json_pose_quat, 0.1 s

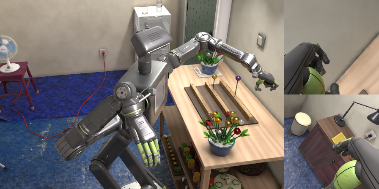R 201 -460 433, -1 0 -100, 82 -57 0, 96, tips 15 -12 123, 21 106 124, 4 106 125, -13 107 122, -28 104 102. L 595 404 259, 8 11 -99, -97 -24 -10, 28, tips 16 -17 106, 16 -77 107, 6 -44 74, -10 -40 66, -22 -39 60. Base. Camera 472 -1177 1149, -31 79 -53, 93 36 -2
{"right": {"position": [0.201, -0.460, 0.433], "rotation": [0.000, 0.885, 0.466, -0.004], "gripper": 0.096, "thumb": [0.015, -0.012, 0.123], "index": [0.021, 0.106, 0.124], "middle": [0.004, 0.106, 0.125], "ring": [-0.013, 0.107, 0.122], "little": [-0.028, 0.104, 0.102]}, "left": {"position": [0.595, 0.404, 0.259], "rotation": [0.067, -0.786, 0.614, 0.003], "gripper": 0.028, "thumb": [0.016, -0.017, 0.106], "index": [0.016, -0.077, 0.107], "middle": [0.006, -0.044, 0.074], "ring": [-0.010, -0.040, 0.066], "little": [-0.022, -0.039, 0.060]}, "base": [0.000, 0.000, 0.000]}

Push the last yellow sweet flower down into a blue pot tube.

{"right": {"position": [0.200, -0.460, 0.434]}, "left": {"position": [0.574, 0.454, 0.257], "rotation": [0.057, -0.772, 0.634, 0.004], "thumb": [0.015, -0.017, 0.106], "little": [-0.021, -0.039, 0.059]}}
